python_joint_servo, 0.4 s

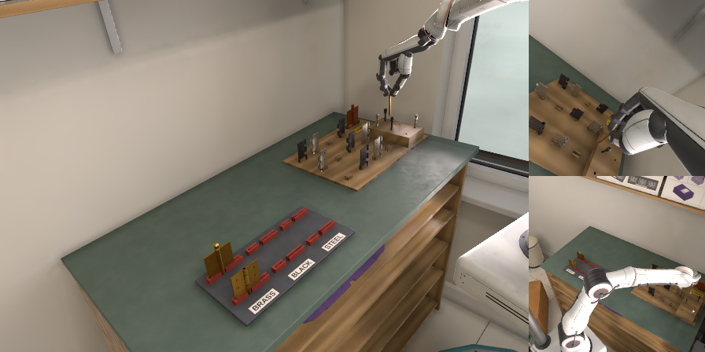R joints 25 21 90 26 48 -74, 716 -182 219, 9 1 -100, 97 23 9, 0, tips 23 59 176, 33 79 178, 8 79 177, -14 61 80, -31 60 72. Torso joints 526. Base. Camera -154 782 671, 76 -39 -51, -51 -85 -11
arm.servo_j([0.433, 0.359, 1.564, 0.453, 0.830, -1.294])
arm.gripper.move(0.000)
arm.move_thumb(0.023, 0.059, 0.176)
arm.move_index(0.033, 0.079, 0.178)
arm.move_middle(0.008, 0.079, 0.177)
arm.move_ring(-0.014, 0.061, 0.080)
arm.move_little(-0.031, 0.060, 0.072)
torso.move(0.526)
base.move(0.000, 0.000, 0.000)

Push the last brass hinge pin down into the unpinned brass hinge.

arm.servo_j([0.272, 0.154, 1.840, 0.467, 0.660, -1.122])
arm.move_thumb(0.022, 0.072, 0.171)
arm.move_index(0.032, 0.072, 0.175)
arm.move_middle(0.008, 0.073, 0.175)
arm.move_ring(-0.014, 0.061, 0.079)
arm.move_little(-0.030, 0.059, 0.073)
